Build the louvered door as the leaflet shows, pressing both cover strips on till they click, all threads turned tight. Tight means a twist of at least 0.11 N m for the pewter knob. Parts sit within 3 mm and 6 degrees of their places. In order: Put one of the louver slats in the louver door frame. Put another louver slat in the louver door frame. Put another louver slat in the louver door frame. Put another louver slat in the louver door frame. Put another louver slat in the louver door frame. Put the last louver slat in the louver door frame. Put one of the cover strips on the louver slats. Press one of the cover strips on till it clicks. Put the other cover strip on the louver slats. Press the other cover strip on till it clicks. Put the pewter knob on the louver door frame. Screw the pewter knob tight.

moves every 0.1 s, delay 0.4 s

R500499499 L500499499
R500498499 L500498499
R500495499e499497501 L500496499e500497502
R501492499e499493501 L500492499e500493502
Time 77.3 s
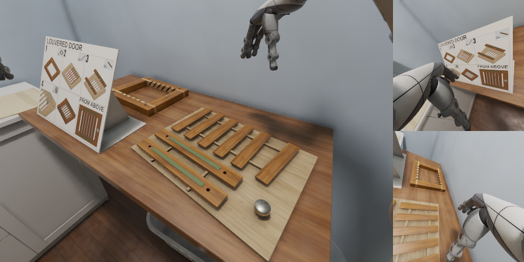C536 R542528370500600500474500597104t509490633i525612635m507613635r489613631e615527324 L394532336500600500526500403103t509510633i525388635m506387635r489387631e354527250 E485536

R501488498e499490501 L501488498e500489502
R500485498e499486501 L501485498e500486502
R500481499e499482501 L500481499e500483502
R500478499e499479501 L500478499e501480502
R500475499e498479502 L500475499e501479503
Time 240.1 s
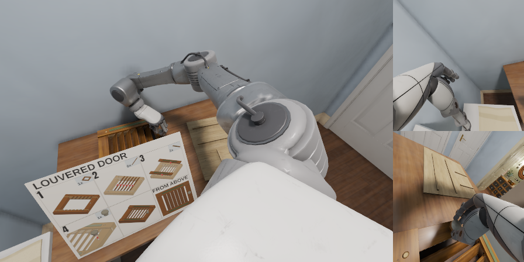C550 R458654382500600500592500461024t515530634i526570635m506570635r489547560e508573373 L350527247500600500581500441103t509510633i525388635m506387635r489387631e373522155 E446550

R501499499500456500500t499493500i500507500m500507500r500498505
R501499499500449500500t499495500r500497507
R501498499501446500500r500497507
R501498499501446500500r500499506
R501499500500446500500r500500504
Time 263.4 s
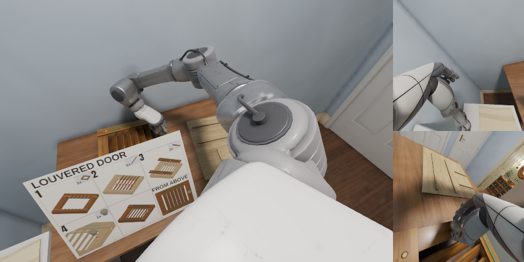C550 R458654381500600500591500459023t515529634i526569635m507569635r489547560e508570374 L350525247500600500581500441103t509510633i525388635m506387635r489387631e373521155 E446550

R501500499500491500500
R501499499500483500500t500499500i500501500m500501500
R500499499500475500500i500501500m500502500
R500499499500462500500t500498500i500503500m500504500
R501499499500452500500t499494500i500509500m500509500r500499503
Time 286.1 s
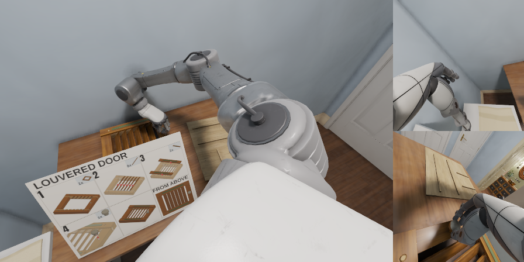C550 R460656385500600500592500460022t515528634i527568636m507565634r489546560e510572374 L350527247500600500581500441103t509510633i525388635m506387635r489387631e373521155 E446550

Rt499495500i500508500m500508500r500499503
Rt499494500i499510499m501513500r500499506
Rt499497500i499507499m501510500
Rt500499500i499502500m500505501r500499506
Rt500502500m500500501r500499505
Ri500499500
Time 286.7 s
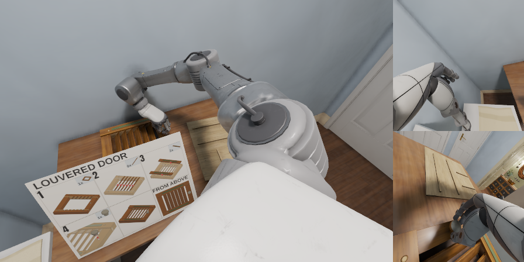C550 R460656385500600500591500459028t514526634i527571636m506568635r489545561e510573374 L350527247500600500581500441103t509510633i525388635m506387635r489387631e373521155 E446550

Rm500499500
hold
hold
R501493499t499496500i500504500m500503500
R501486499t499493500i500507500m500507500
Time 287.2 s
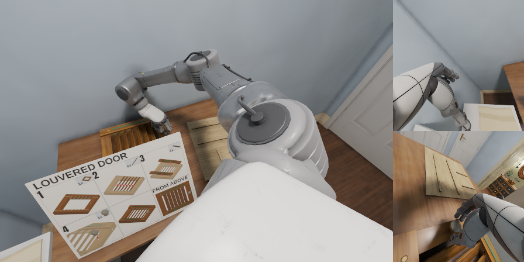C550 R460656385500600500591500459040t514522634i526579636m507579636r489543570e510573374 L350527247500600500581500441103t509510633i525388635m506387635r489387631e373521155 E446550

R501482499t498490500i500510500m500510500
R502481499t498491500i500510500m500510500e498488503
R502476496e500480504
R504469491i500503500e501472506
R507464485e508471506
R509462481e509469505
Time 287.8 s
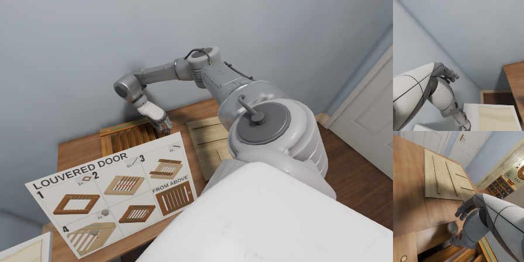C550 R461651385500600500591500459051t513517634i526585635m507585636r489543571e511570375 L350527247500600500581500441103t509510633i525388635m506387635r489387631e373521155 E446550

R509466482e508474503
R507474486 Le499501503
R504486493e499496501
R501495498e495499500
hold
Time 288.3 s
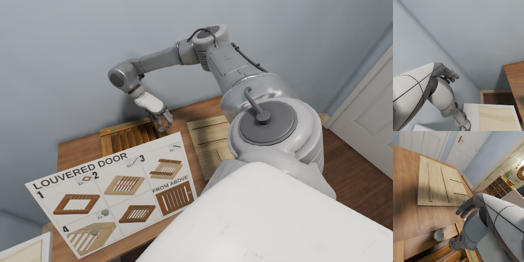C550 R463635379499600501591501460064t512511634i526591635m507591635r489543571e516555378 L350527247500600500581500441103t509510633i525388635m506387635r489387631e374521154 E446550

R501500499
hold
hold
hold
hold
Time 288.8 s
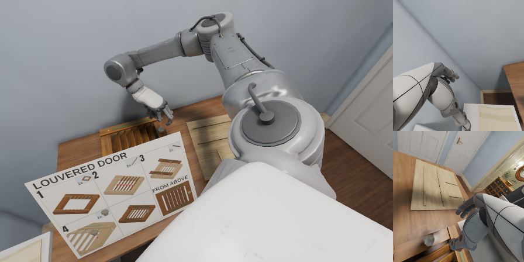C550 R464628376500600500591500459064t512511634i526591635m507591635r489543571e518550379 L350527247500600500581500441103t509510633i525388635m506387635r489387631e374521155 E446550

hold
hold
hold
hold
hold
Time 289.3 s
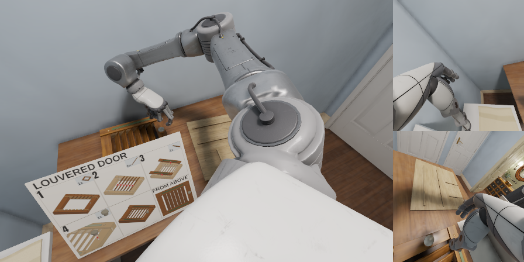C550 R464628376500600500591500459064t512511634i526591635m507591635r489543571e518550379 L350527247500600500581500441103t509510633i525388635m506387635r489387631e373521155 E446550

hold
hold
hold
hold
hold
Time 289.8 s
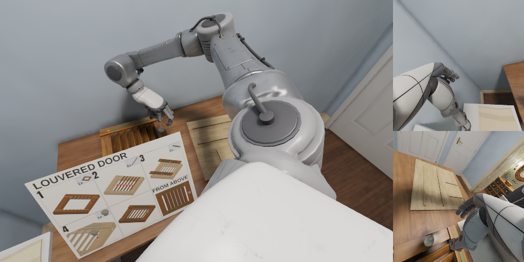C550 R464628376500600500591500459064t512511634i526591635m507591635r489543571e518550379 L350527247500600500581500441103t509510633i525388635m506387635r489387631e374521155 E446550

hold
hold
hold
hold
hold
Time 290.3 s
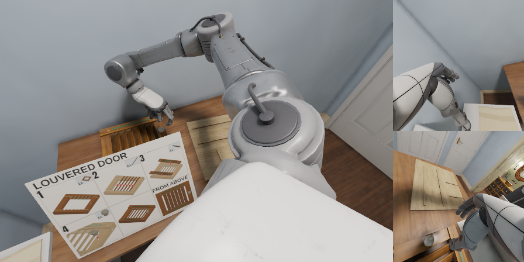C550 R464628376500600500591500459064t512511634i526591635m507591635r489543571e518550379 L350527247500600500581500441103t509510633i525388635m506387635r489387631e374521155 E446550

done
